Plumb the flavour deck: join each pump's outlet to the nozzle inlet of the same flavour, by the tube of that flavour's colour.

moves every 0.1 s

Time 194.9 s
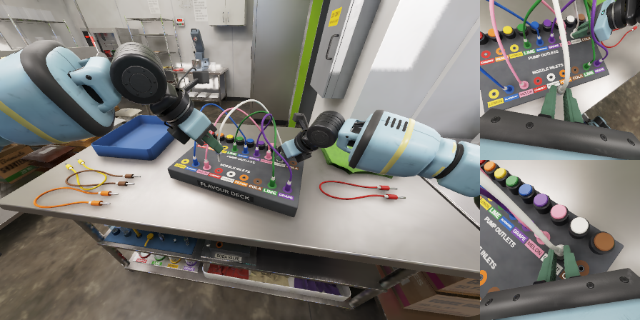C537 R541590372472579554589500546014e611547287 L490559339544583534561500421014e399531287 E500537

hold
hold
R500517499
R500510499
R499504499
R499500499
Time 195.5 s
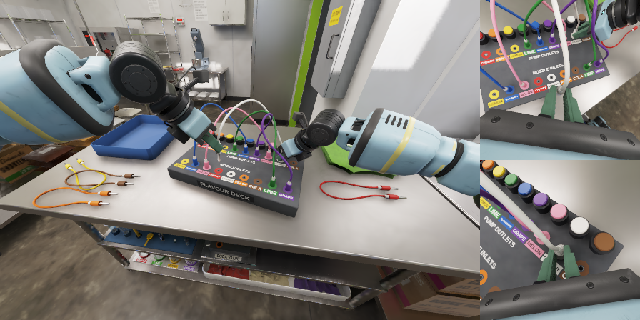C537 R541590371473581552588500547014e610546286 L490559338544583534561500421014e399531286 E500537

R499499499
R499498499
hold
hold
R500500500500500500500
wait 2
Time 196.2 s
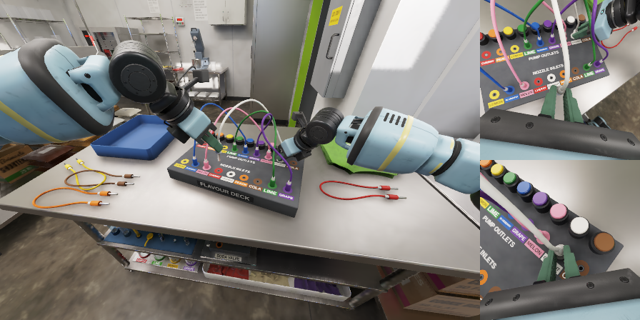C537 R541590371473582551589500547014e609546287 L491559338544583534561500421014e399531286 E500537

hold
R500500500500500500518
hold
hold
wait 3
R501496497
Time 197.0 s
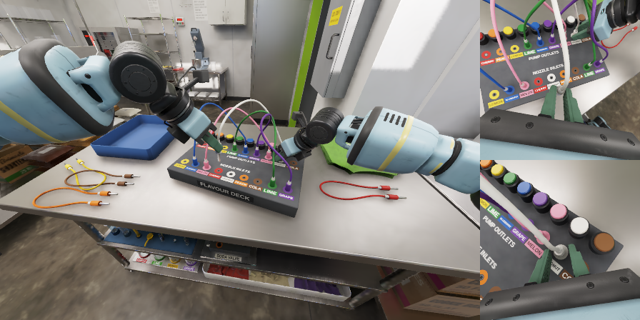C537 R541590371473582551588500547032e609546287 L490559338544583534561500421014e399531286 E500537

R504486492
R506474487499500500500 L501501500500499500500
R508465483 L501504500500497500500
R507459480 L501508501500496500500
R503456479e510478490 L501510501500495500500e501502501
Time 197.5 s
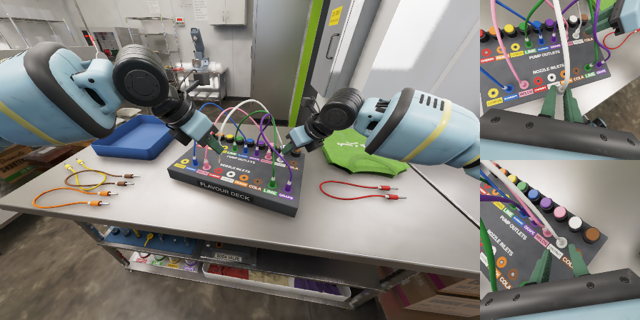C537 R544575364473582550588500547032e615540283 L491561339542583535564500423014e399531287 E500537

R497455476500499500500e506475491 L502511501500495500500
R492457473500498500500 L502512502500494500500
R488460470500498500500 L502513503500494500500
R487460469501498501500 L503513504501494500500
R486461468500498501500 L503514505500493500500
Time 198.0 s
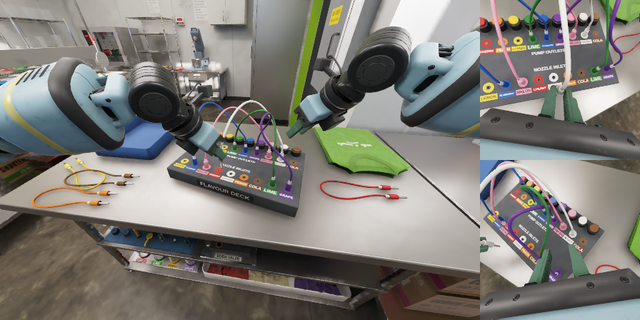C537 R540551348471581551587500549032e617528278 L492567340538583540572500431014e401533288 E500537

R486461468500498500500 L503514506500494500500
R486461468500497500500e497476493 L503513507500495500500
R487462467500497501500 L504511508500496500500
R491464465501496501500 L504508508501497500500
R498471461502492502500 L504508508500498500500
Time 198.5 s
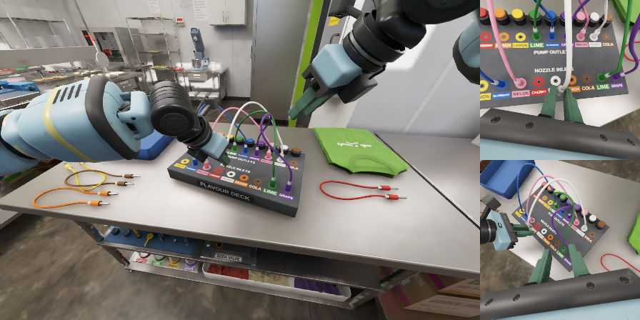C537 R533531330468581549584501554032e617518274 L494574344534584543578500437014e404535290 E500537

R508478458502487503500 L504507509500498500500
R520490458503483503500 L504506508
R527499460503481504500e539522468 L504505508
R528503463503482504500e537523465 L503504508
R525503467503484503500 L503503507
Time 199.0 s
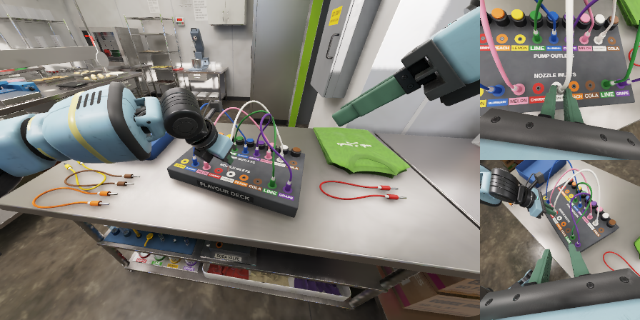C537 R542525310451576543567501574032e633524260 L496577348533584543579500439014e408537292 E500537

R521503472503486503500 L502503506500499500500
R517503477502488503500 L502503505
R514503482501490502500 L502503505
R510502487501493501500 L501502504
R505500494
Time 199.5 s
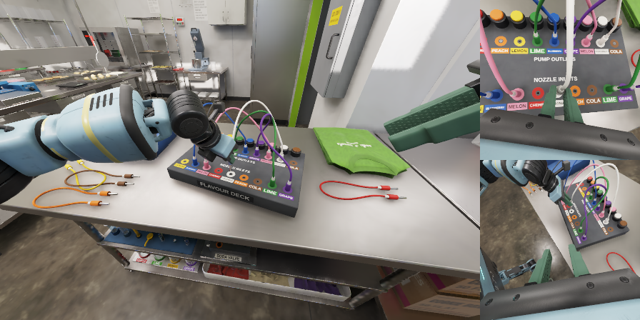C537 R551527297439571534549500587032e642533247 L497579351533584544580500440014e410538293 E500537

hold
hold
hold
hold
L501503500
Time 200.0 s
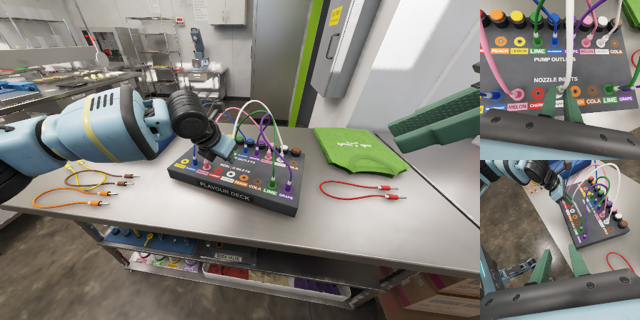C537 R552527296438571534548500588032e642533247 L497579351533584544580500440014e410538293 E500537

L501506500e500500500
L501507500
L500506500
L500507500
L500507500
